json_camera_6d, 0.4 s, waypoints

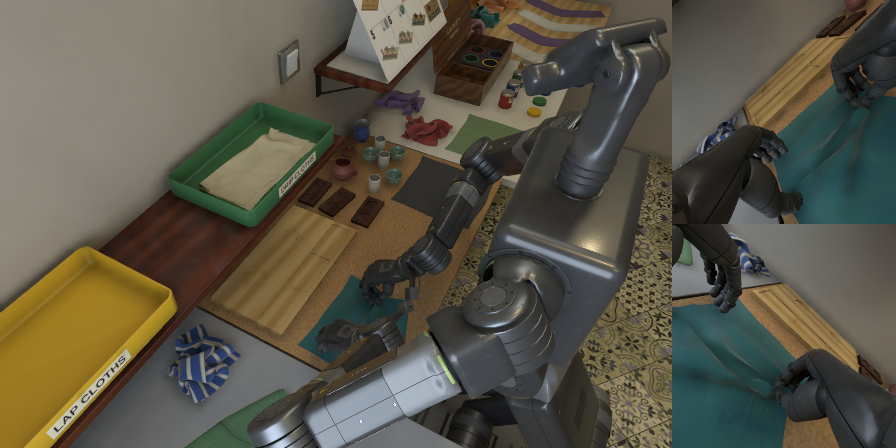R 102 191 1252, -3 71 70, -95 -24 20, 0, tips 16 47 121, 23 58 125, 4 58 124, -12 54 121, -27 55 109. L 21 288 1129, -1 66 75, 76 49 -43, 57, tips 15 -11 124, 21 -83 126, 4 -83 126, -13 -84 122, -28 -86 109. Base. Camera 1047, 0 -70 -72
{"right": {"position": [0.102, 0.191, 1.252], "rotation": [-0.313, 0.662, -0.681, -0.949, -0.243, 0.200], "gripper": 0.000, "thumb": [0.016, 0.047, 0.121], "index": [0.023, 0.058, 0.125], "middle": [0.004, 0.058, 0.124], "ring": [-0.012, 0.054, 0.121], "little": [-0.027, 0.055, 0.109]}, "left": {"position": [0.021, 0.288, 1.129], "rotation": [0.649, -0.568, 0.506, 0.760, 0.490, -0.426], "gripper": 0.057, "thumb": [0.015, -0.011, 0.124], "index": [0.021, -0.083, 0.126], "middle": [0.004, -0.083, 0.126], "ring": [-0.013, -0.084, 0.122], "little": [-0.028, -0.086, 0.109]}, "base": [0.000, 0.000, 0.000]}

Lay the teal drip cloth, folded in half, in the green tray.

{"right": {"position": [0.103, 0.193, 1.256], "rotation": [-0.316, 0.664, -0.678, -0.949, -0.240, 0.206], "gripper": 0.000, "thumb": [0.020, 0.071, 0.107], "index": [0.020, 0.038, 0.117], "middle": [0.004, 0.050, 0.121], "ring": [-0.012, 0.053, 0.121], "little": [-0.027, 0.055, 0.109]}, "left": {"position": [0.021, 0.289, 1.131], "rotation": [0.649, -0.568, 0.506, 0.761, 0.489, -0.427], "gripper": 0.059, "thumb": [0.015, -0.010, 0.124], "index": [0.021, -0.083, 0.126], "middle": [0.004, -0.083, 0.126], "ring": [-0.013, -0.084, 0.122], "little": [-0.028, -0.086, 0.109]}, "base": [0.000, 0.000, 0.000]}
